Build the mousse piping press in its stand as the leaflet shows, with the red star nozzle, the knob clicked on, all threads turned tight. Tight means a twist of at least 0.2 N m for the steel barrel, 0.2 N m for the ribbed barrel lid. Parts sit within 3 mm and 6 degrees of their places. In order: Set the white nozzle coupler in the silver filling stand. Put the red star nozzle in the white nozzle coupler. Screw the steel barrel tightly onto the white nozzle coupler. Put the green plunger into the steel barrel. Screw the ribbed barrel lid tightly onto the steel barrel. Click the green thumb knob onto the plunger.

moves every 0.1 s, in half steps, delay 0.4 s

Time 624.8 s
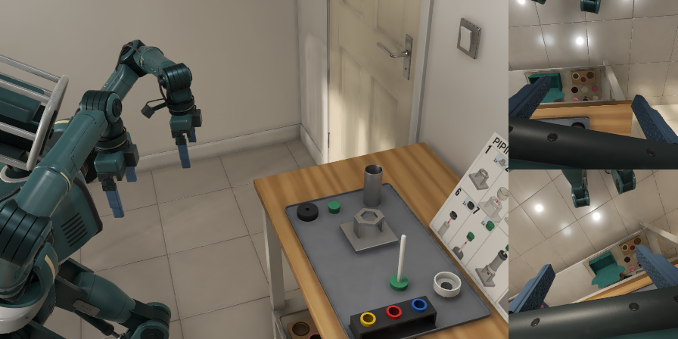C535 R422676478500600501504499600110e402635407 L446698549500600500504500600110e410656613

hold
B503501503
B511504510
B522508520
B534513530
B544517539
B551520546
B556522551
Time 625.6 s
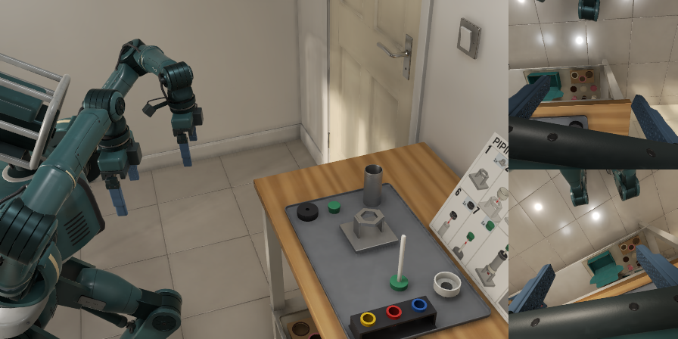C535 R425676480500600501502499600110e405635408 L448697551500600500502500600110e410656614

B561525555
B563526557
B562525556
B559524554
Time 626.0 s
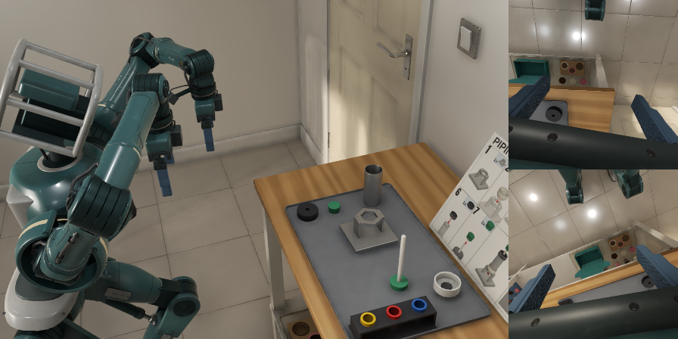C535 R446676496500600501490499600110e432635420 L461698569500600500490500600110e415656626

B555522550
B548520544
B540516537
B530512528
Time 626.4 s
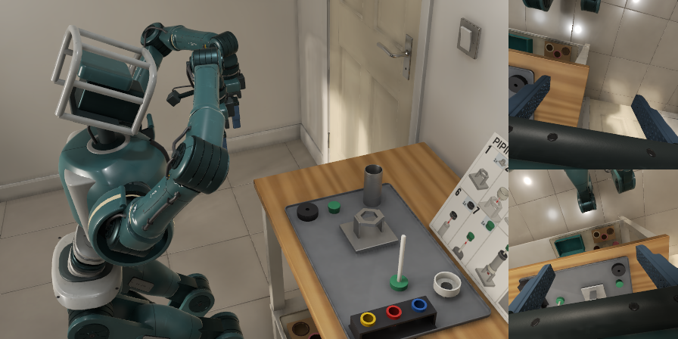C535 R472677522500600501474499597110e470635444 L474698596500600500474500597110e420656644

B520507518
B509503508
hold
hold
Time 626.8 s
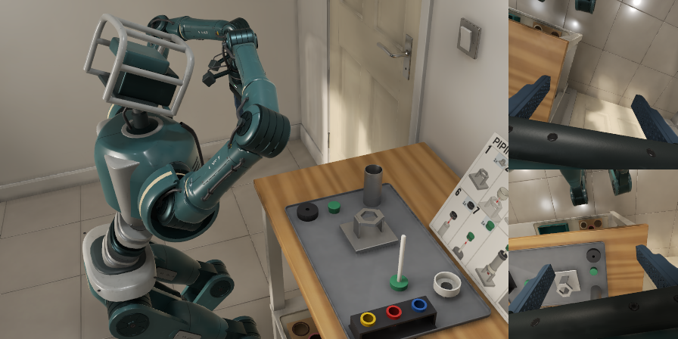C535 R489677544500600501462499593110e498635468 L481698618499600500462500593110e421656660

hold
hold
hold
hold
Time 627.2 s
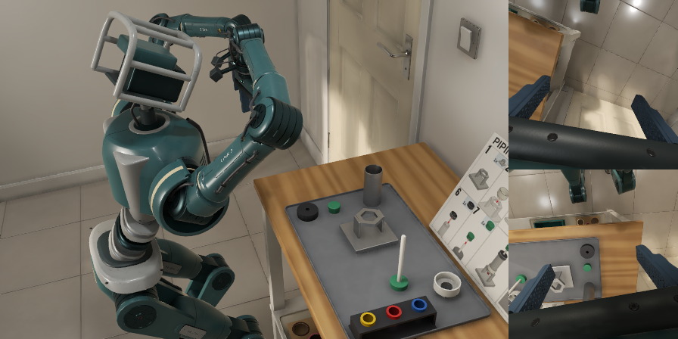C535 R491676548500600501460499592110e504635475 L482698622500600500460500592110e421656664

R521502485502516496468
R545506469501532492500
R566508454501538492500
R578510446501538489500e499520446
R587510439501540489500e496524443
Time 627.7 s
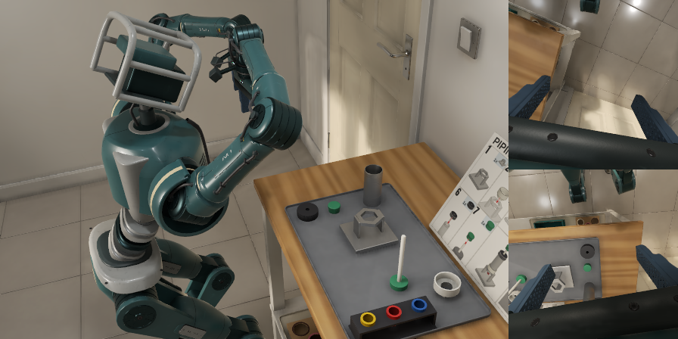C535 R491676548500600501460499592110e504635475 L482698622500600500460500592110e421656663

R589510437501540489500e497528447
R590510436499538490500e501530455
R590510436499538490500e500526460
R590510436498538489500e500524466
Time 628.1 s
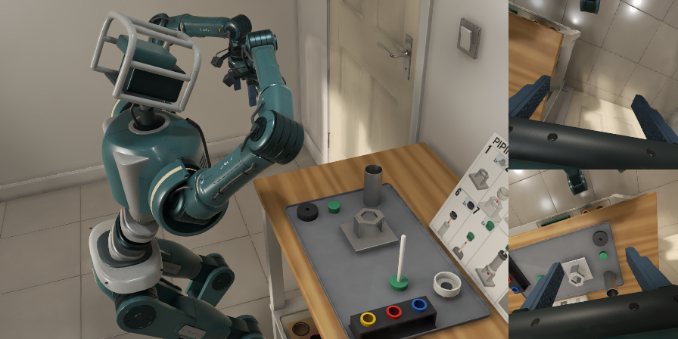C535 R504678539506600501484500599080e504638465 L482698622500600500460500592110e421656664

R590512436497540490500e501524473
R590512436497540490500e502522480
R589510435495538491500e503518485
R589510435494538490500
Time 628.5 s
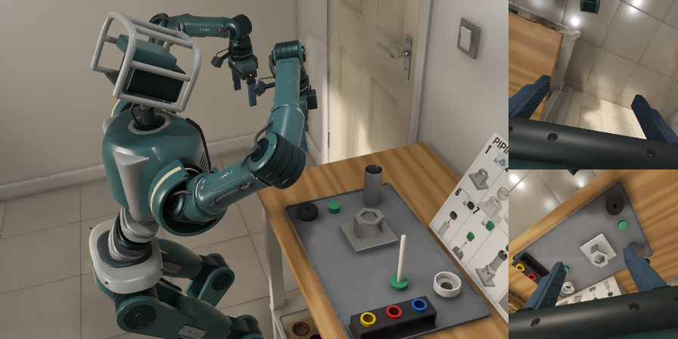C535 R523680526513599499513500599078e504644455 L482698622500600500460500592110e421656664

R587512436494538490500
R587516436494538490500
R587518436494540490500
R586524437492540491500e513504512
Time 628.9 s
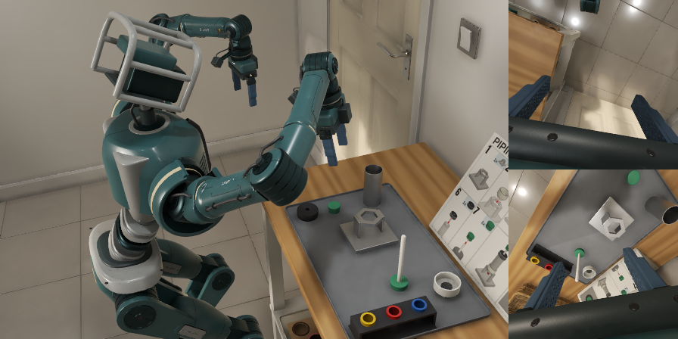C535 R541683513518598492541500591078e504649450 L482698622500600500460500592110e421656664

R584528438491538492500
R583534440491538492500
R580540440491538492500
R575548443491538492500
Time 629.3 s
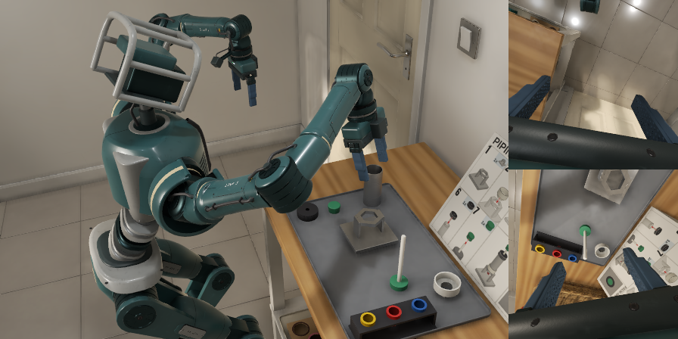C535 R560686499521596482565500576078e506652449 L482698622500600500460500592110e421656664

R572556449491538492500
R566566451489538493500
R559576458490538495500e541540539
R549584466490538495500e542548540
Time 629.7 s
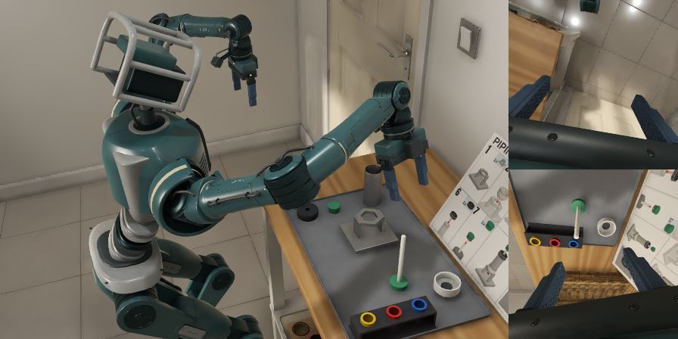C535 R577694486518594471584501555078e511654454 L482698622500600500460500592110e421656664

R539590472489538496500e541556541
R528594481489538496500e536560543
R518594487490538498500
R509580495490538498500
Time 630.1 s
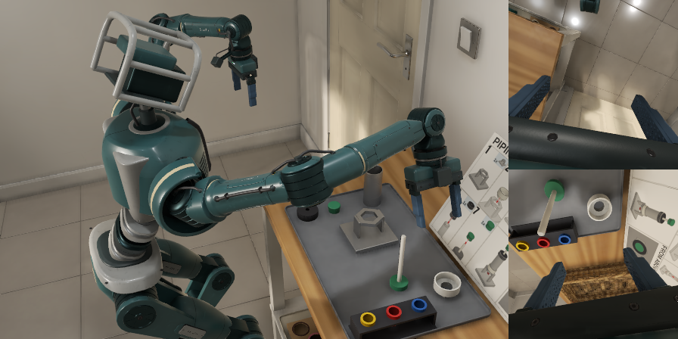C535 R591707475512591460596501529078e518661461 L482698622500600500460500592110e421656664

R502562499492536499500
R498534501494522500500
hold
hold
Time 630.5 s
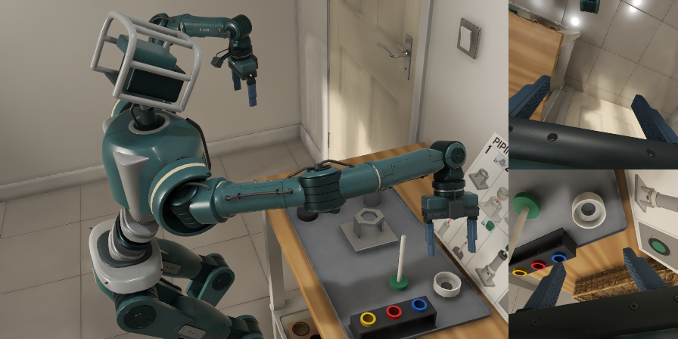C535 R597727470500587451600500501078e526673470 L482698622500600500460500592110e421656664

hold
R503494497500470500500
R505492496498440501500
R506500498498426501500e469486411
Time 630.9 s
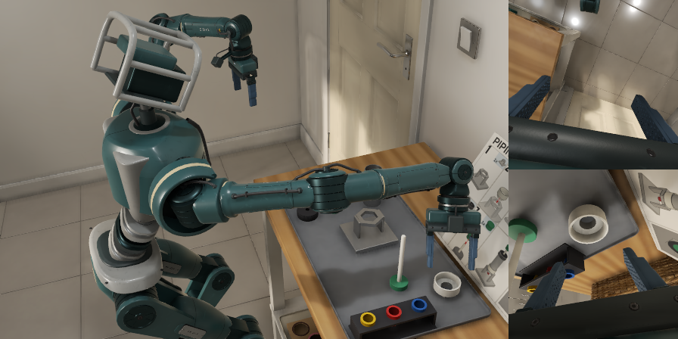C535 R597736469491585448599500483078e530680477 L482698622500600500460500592110e421656664

R507510502501430502500
R504510502501454502500
hold
hold
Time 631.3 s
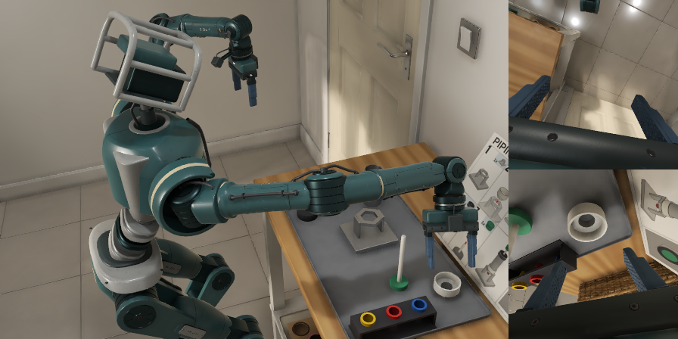C535 R597734469502585447600500505078e527676470 L482698622500600500460500592110e421656664

hold
hold
hold
hold
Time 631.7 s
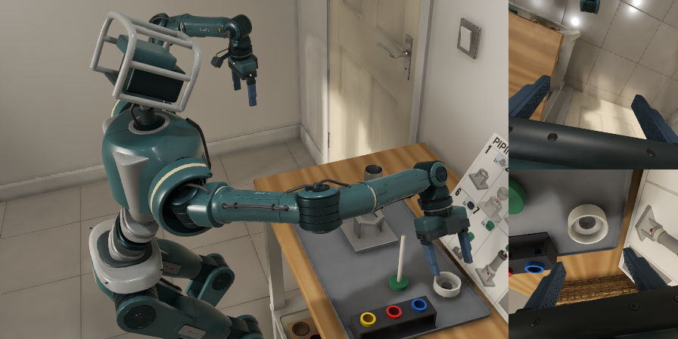C535 R598736470520585452592500538078e523676459 L482698622500600500460500592110e421656664

R500502497
hold
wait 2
R498520504
R498542507
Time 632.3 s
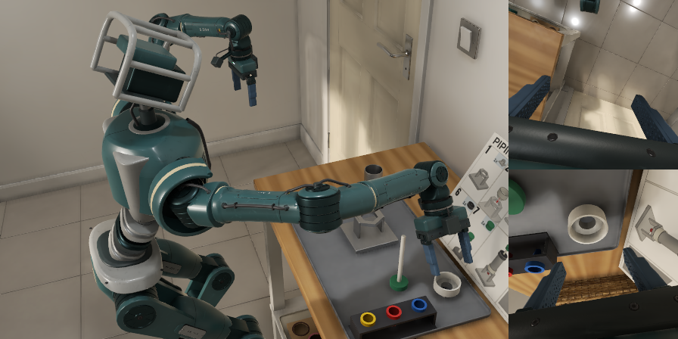C535 R598736470519585452593500538078e523676459 L482698622500600500460500592110e421656664

R500554506
R498554504
R498548501e504530499
R500538500
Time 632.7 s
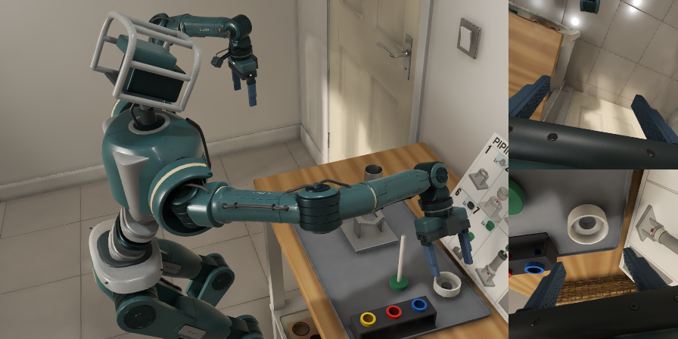C535 R598737470519585452593500537078e523676459 L482698622500600500460500592110e421656664

R500522500
hold
hold
hold
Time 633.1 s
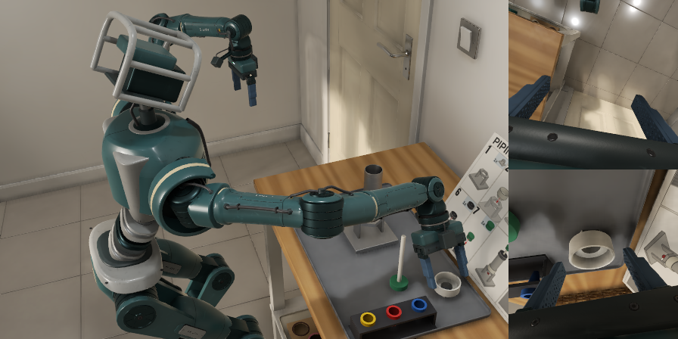C535 R597748471519585452593500538078e525682460 L482698622500600500460500592110e421656664

R500500500500500500475
hold
hold
hold
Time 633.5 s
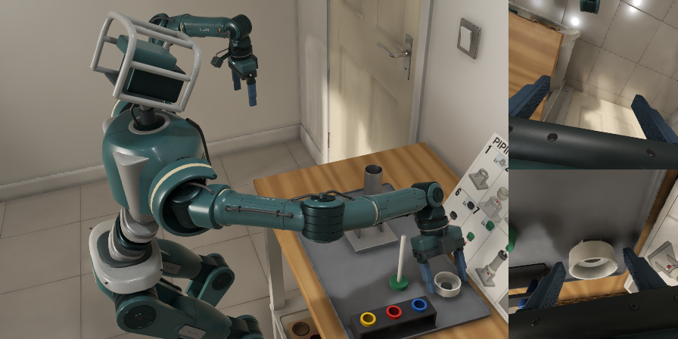C535 R597751471519585452593500537078e525683460 L482698622500600500460500592110e421656663

hold
hold
R500496500500498500495
R501474502500494500500
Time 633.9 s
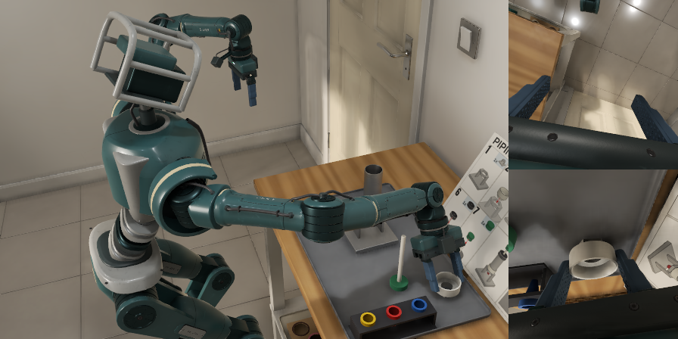C535 R597751471519585452593500537058e525683460 L482698622500600500460500592110e421656663

R501448502500488500500
R497420505500484500500
R492404509500482500500
R486396520500482500500
R478398532500482500500
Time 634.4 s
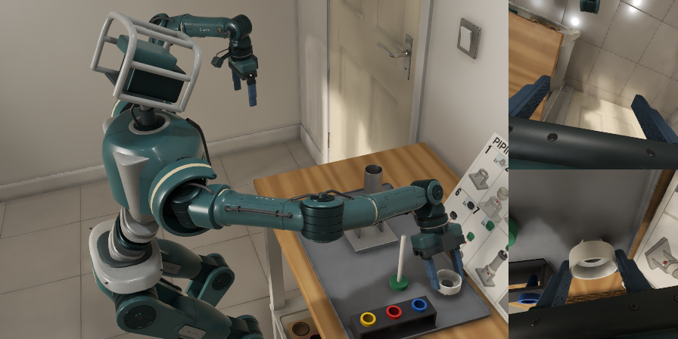C535 R598747471521585452591500540058e524682459 L482698622500600500460500592110e421656663

R466412550498482501500
R456426562498480501500
R446448575500480500500e491470502
R440470583501482502500e495474507
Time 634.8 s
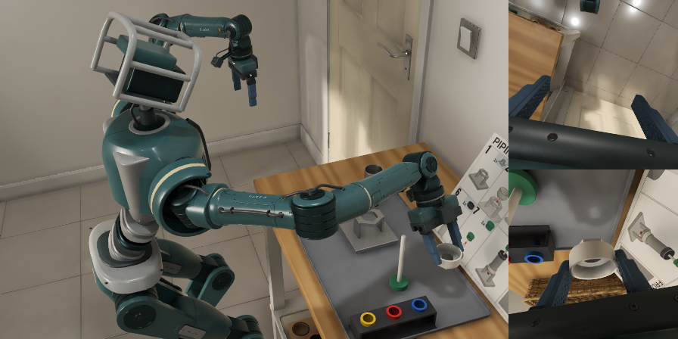C535 R596727474528585456585499552058e521675454 L482698622500600500460500592110e421656663

R436492589500482503500e502482514
R436506589498480501500e506488519
R436514589500480500500e508488525
R438518590501482502500
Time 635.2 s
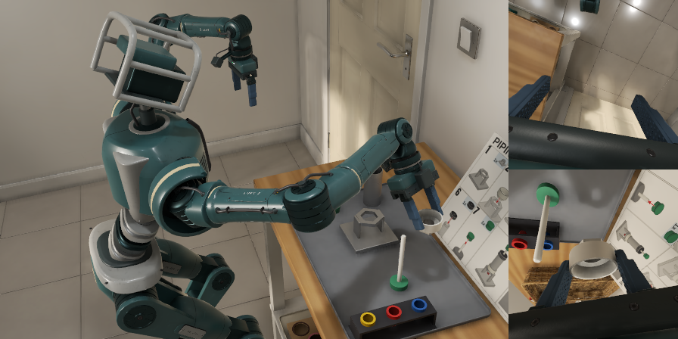C535 R586713488534585460577499564058e518669453 L482698622500600500460500592110e421656664

R439526586501482502500
R444536577500480500500
R462546557500480500500
R477548535500482500500
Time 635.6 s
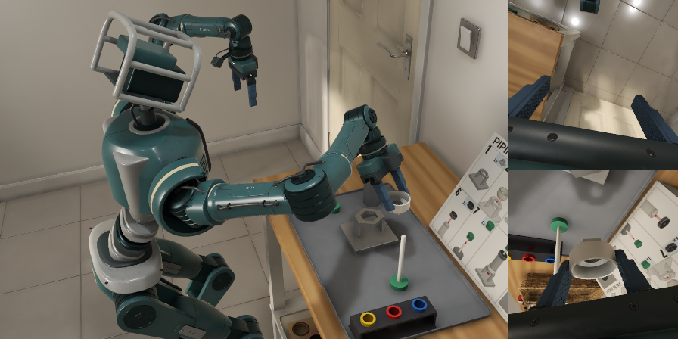C535 R572714507539585465567500574058e519665457 L482698622499600500460500592110e421656664

R490532516501488502500
hold
R500500500
hold
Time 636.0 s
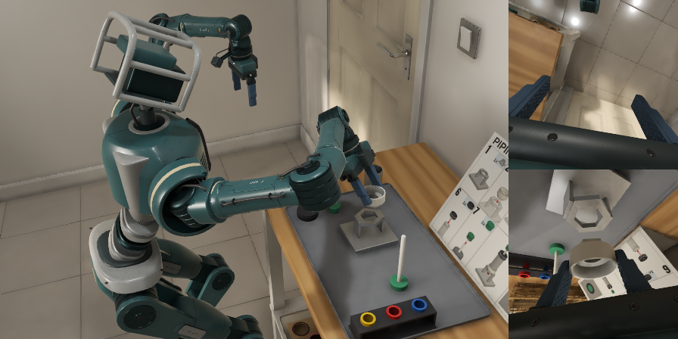C535 R562722521544585471556500583058e522665464 L482698622500600500460500592110e421656663

R502504499
R502520499499492498500
R500538500499486498500
R500540500500488500500
R500530500500492500500
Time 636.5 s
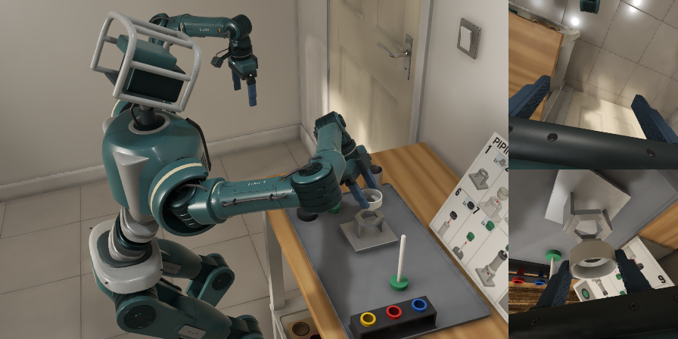C535 R561724522544585473553500585058e522667464 L482698622500600500460500592110e421656664

R500522500
R500518500
R502518499
R502524499
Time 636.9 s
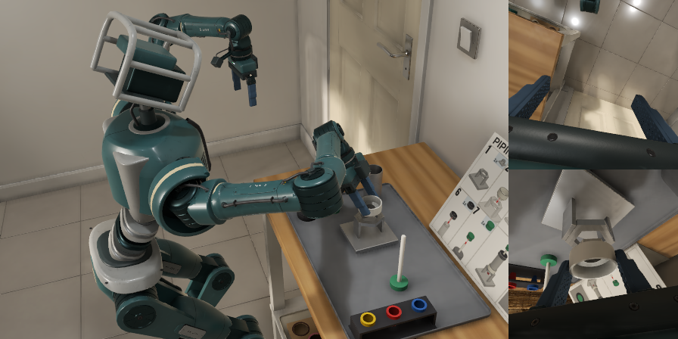C535 R561731522547585475547500588058e523669463 L482698622500600500460500592110e421656664

hold
hold
hold
R503506500498500501514
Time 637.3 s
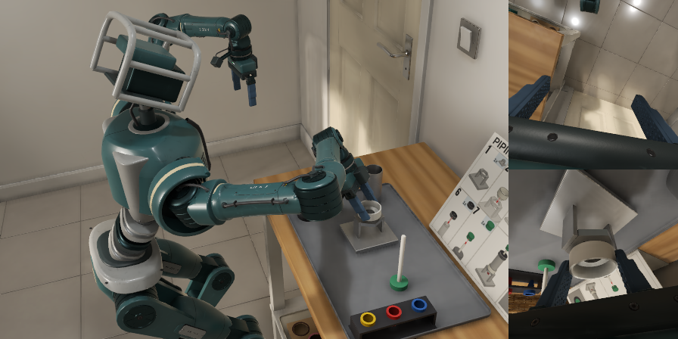C535 R560735522547585476545500589058e523671463 L482698622500600500460500592110e421656664

hold
R502504499
hold
R500494500
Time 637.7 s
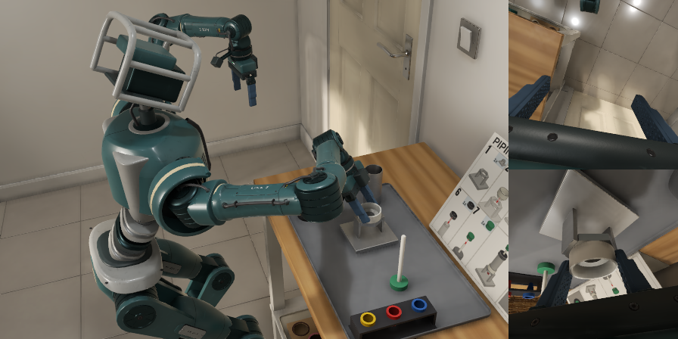C535 R560736522547585477545500589058e524672463 L482698622500600500460500592110e421656664

R500476500503500503500
R499458496504500505500
R498452476505498509500
R499456453506498513500e470490447
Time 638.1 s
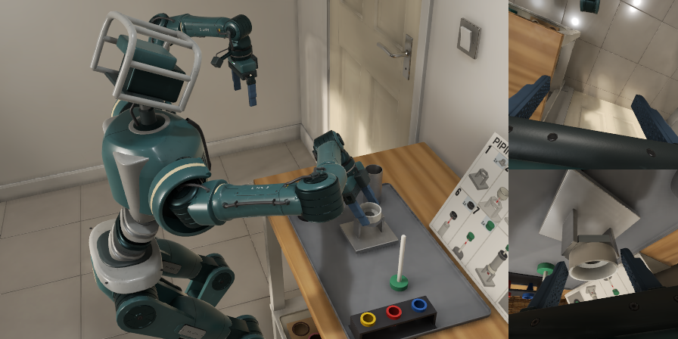C535 R561736522547585476545500589072e524672463 L482698622500600500460500592110e421656664

R500460426507498515500
R500464408507498515500
R499466398507498515500
R498466396507498515500
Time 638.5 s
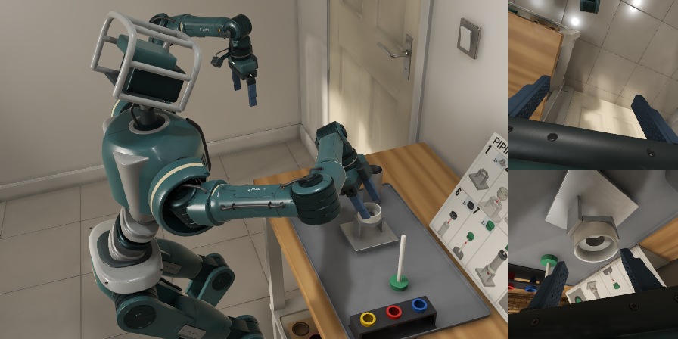C535 R561728519543588479544500590072e522670459 L482698622500600500460500592110e421656664

R500466395507498515500
R501468397506498516500
R501472397506498516500
R501476394507498515500
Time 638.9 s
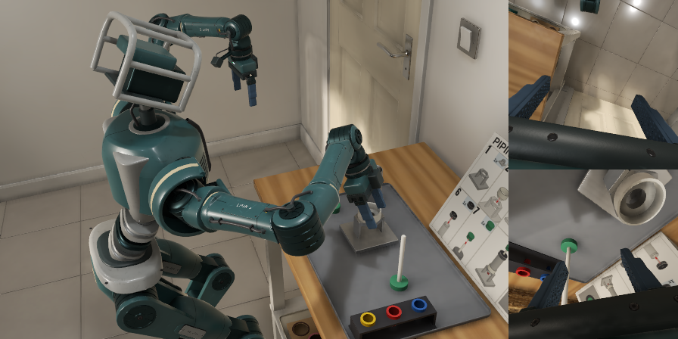C535 R561720499534593484543500590072e512673442 L482698622500600500460500592110e421656664

R501488391507498515500
R501506394506498516500
R500530405506498516500
R501552418505498515500
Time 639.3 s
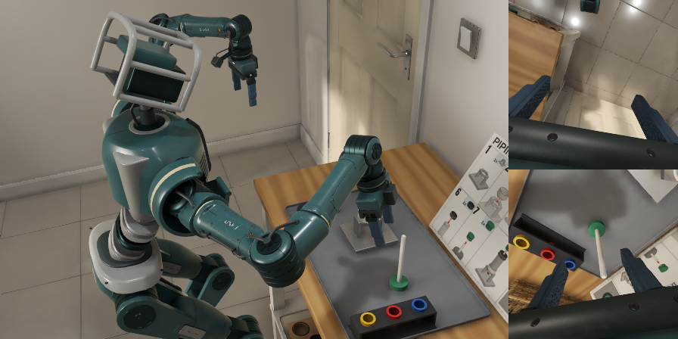C535 R561714477524597489541500591072e501680430 L482698622500600500460500592110e421656664

R500576439505498515500
R499588459506498513500
R497584479506498513500
R498566491505498512500
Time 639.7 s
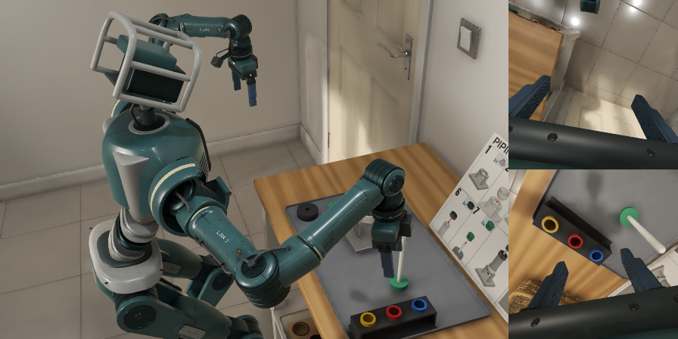C535 R561716455513599495540499592072e494687424 L482698622500600500460500592110e421656664

R499538498502498509500
hold
R500500500
hold
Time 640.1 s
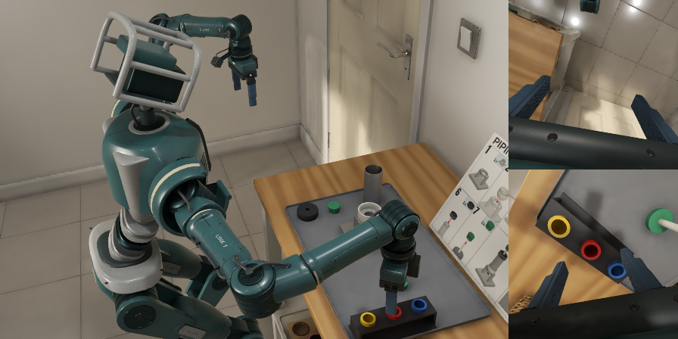C535 R561733448503600499538500592072e490691422 L482698622500600500460500592110e421656664

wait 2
R500514497500500500478
R500526494
R500528494
R500520497
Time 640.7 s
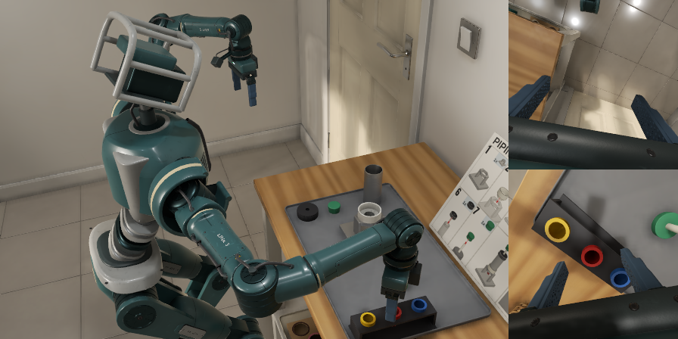C535 R561737447500600500538500593072e491691423 L482698622500600500460500592110e421656663

R500512500
hold
hold
hold
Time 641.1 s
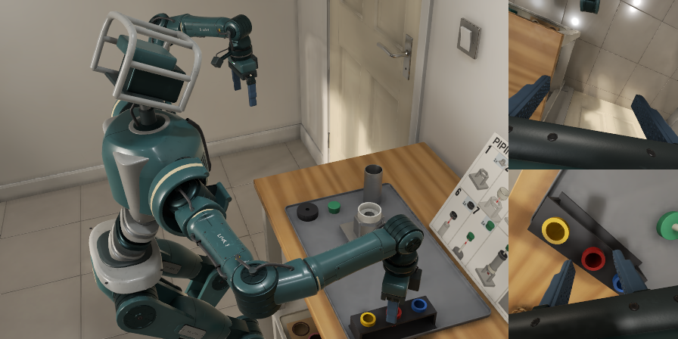C535 R561741447500600500538500593050e491691423 L482698622500600500460500592110e421656663

hold
R500500500500500500476
hold
hold
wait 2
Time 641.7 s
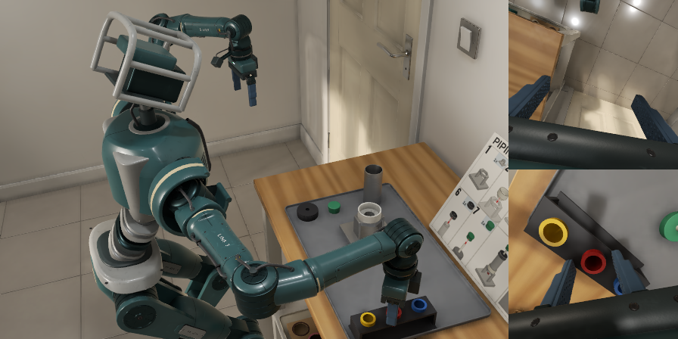C535 R561742447500600500538500593050e491691422 L482698622500600500460500592110e421656663

hold
R500494500
R500472500
R500448503502498499500
R499434511500488500500
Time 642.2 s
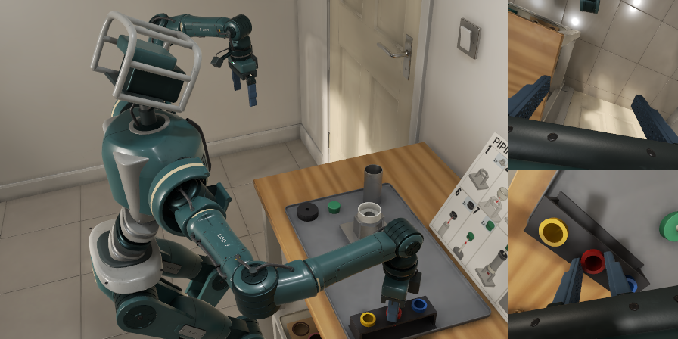C535 R561742447500600500538500593030e491691423 L482698622500600500460500592110e421656663

R498432525500478500500
R500442555500472500500
R501452584500472500500
R499466603498472501500
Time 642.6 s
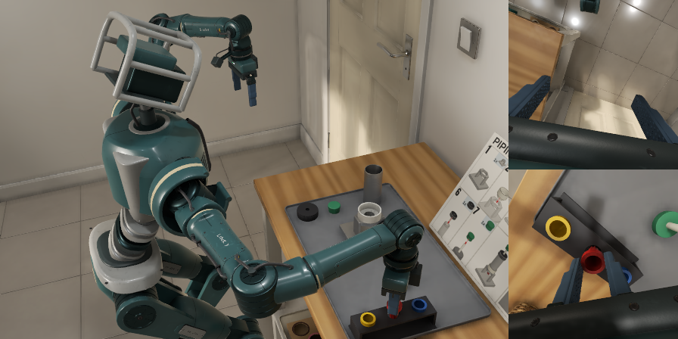C535 R561735447501600500537499593030e491691423 L482698622500600500460500592110e421656663

R499478609500474500500
R498484612500474500500e543466537
R500486613500472500500
R500484613500472500500
